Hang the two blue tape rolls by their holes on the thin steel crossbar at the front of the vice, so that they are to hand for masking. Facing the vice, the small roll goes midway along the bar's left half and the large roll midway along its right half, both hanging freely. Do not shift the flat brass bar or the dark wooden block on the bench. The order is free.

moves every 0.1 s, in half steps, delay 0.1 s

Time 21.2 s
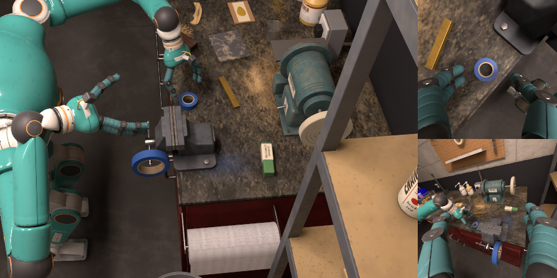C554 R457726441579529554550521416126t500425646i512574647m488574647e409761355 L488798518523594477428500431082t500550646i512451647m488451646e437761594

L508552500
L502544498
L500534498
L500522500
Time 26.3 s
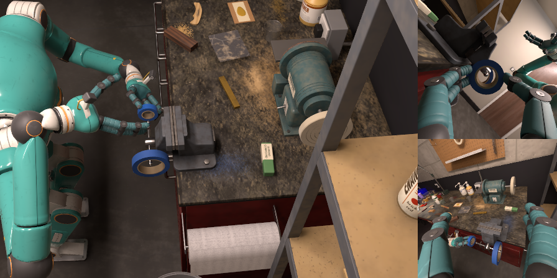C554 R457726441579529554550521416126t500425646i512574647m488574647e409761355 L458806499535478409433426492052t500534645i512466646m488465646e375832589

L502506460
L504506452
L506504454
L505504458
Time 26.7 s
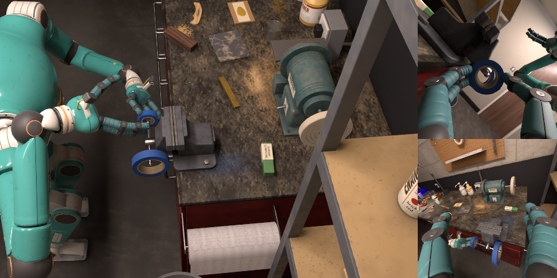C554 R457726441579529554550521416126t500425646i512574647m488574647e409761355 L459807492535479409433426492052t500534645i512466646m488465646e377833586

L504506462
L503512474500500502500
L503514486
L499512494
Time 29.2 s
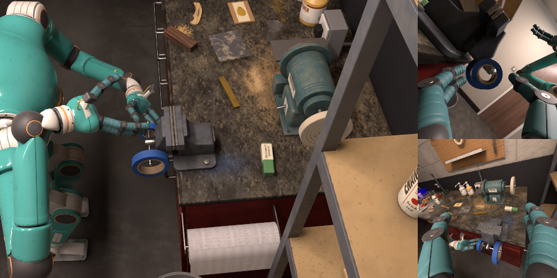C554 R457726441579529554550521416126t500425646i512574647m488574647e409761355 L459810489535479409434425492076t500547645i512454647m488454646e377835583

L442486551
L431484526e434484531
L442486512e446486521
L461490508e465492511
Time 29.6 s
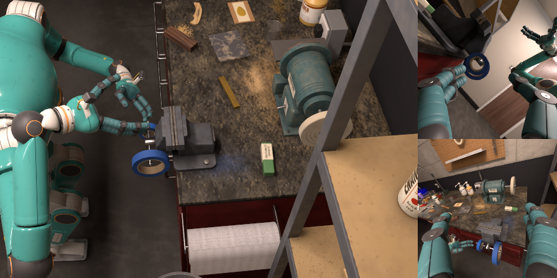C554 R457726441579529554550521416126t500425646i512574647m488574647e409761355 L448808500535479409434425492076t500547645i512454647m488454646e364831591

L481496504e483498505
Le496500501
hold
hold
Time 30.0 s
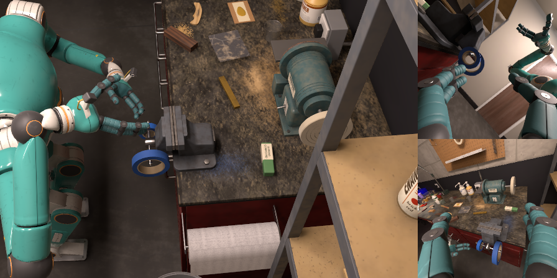C554 R457726441579529554550521416126t500425646i512574647m488574647e409761355 L442806502535479409434425492076t500547645i512454647m488454646e359830593

hold
hold
hold
hold
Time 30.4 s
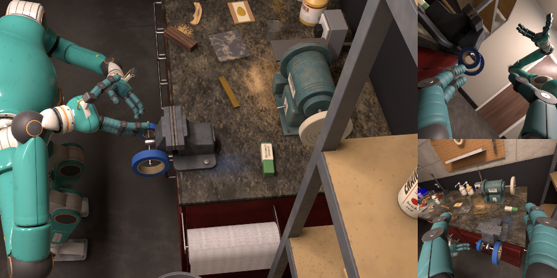C554 R457726441579529554550521416126t500425646i512574647m488574647e409761355 L442806501535479409434425492076t500547645i512454647m488454646e359830593

hold
hold
hold
hold
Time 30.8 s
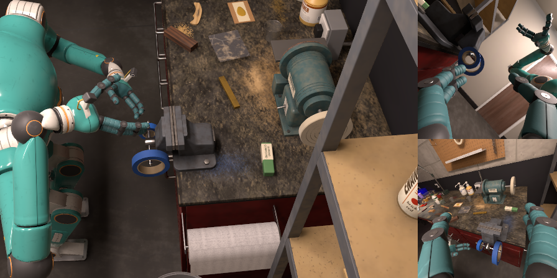C554 R457726441579529554550521416126t500425646i512574647m488574647e409761355 L442806501535479409434425492076t500547645i512454647m488454646e359830593

done
